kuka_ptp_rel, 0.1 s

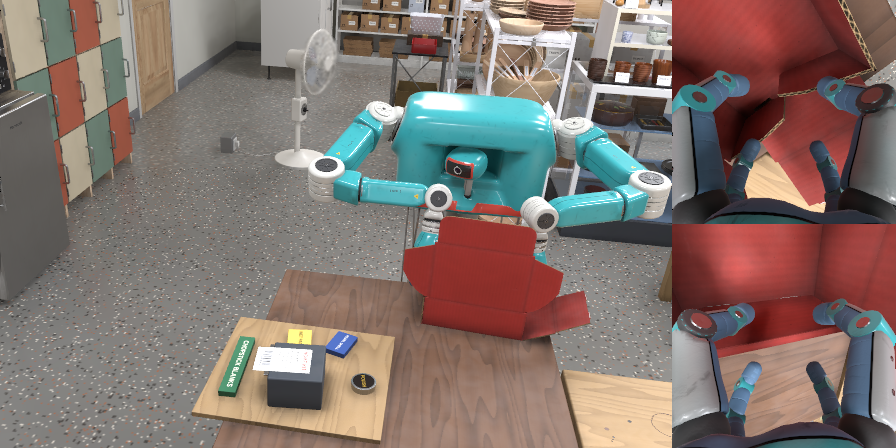R joints 71 37 -72 114 56 -92 139, 436 -105 81, 33 -5 -94, 60 -76 25, 67, tips 0 -41 123, 40 0 123, 0 40 123, -40 0 123. L joints 76 43 -74 100 -97 85 -107, 449 136 87, 1 0 -100, -100 0 -1, 73, tips 0 44 122, 45 0 123, 0 -42 123, -45 0 123. Torso joints 413. Base. Camera 1880 -166 940, -89 -11 -45, -14 99 4

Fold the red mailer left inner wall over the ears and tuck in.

R: PTP_REL {A1 0.66, A2 0.81, A3 1.40, A4 -2.09, A5 5.22, A6 -0.21, A7 -2.75}
R: GRIP(76.2)
R: SET_thumb({thumb_x 0.0, thumb_y -3.1, thumb_z 0.0})
R: SET_index({index_x 3.3, index_y 0.0, index_z 0.0})
R: SET_middle({middle_x 0.0, middle_y 3.4, middle_z 0.0})
R: SET_ring({ring_x -3.4, ring_y 0.0, ring_z 0.0})
L: GRIP(77.4)
